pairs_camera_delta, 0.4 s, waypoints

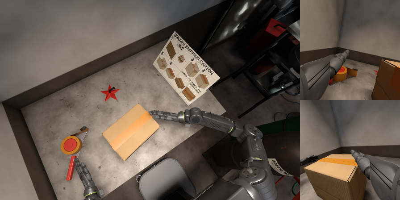R 51 140 874, -65 69 31, -72 -69 1, 25, tips 46 87 63, 23 120 81, 4 129 86, -15 121 82, -34 103 72. L -299 333 829, 19 -59 78, 85 50 17, 25, tips 47 -87 63, 22 -121 81, 4 -129 86, -15 -122 82, -34 -103 72. Base. Camera 1821, 8 -34 -94

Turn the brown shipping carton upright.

R: position x=+4 y=+2 z=+44 rotation rx=-16.9 ry=-16.3 rz=+9.6 grip=-1 thumb thumb_x=-1 thumb_y=+0 thumb_z=+0 middle middle_x=+0 middle_y=+0 middle_z=+0 ring ring_x=+0 ring_y=+0 ring_z=+0 little little_x=+1 little_y=+0 little_z=+0 | L: position x=+88 y=+5 z=+11 rotation rx=+15.3 ry=+20.7 rz=+12.1 grip=+1 thumb thumb_x=+0 thumb_y=+0 thumb_z=+0 index index_x=+0 index_y=+0 index_z=+0 middle middle_x=+0 middle_y=+0 middle_z=+0 ring ring_x=+0 ring_y=+0 ring_z=+0 little little_x=+1 little_y=+0 little_z=+0 | base forward=+0 left=+0 turn_left=+0.0
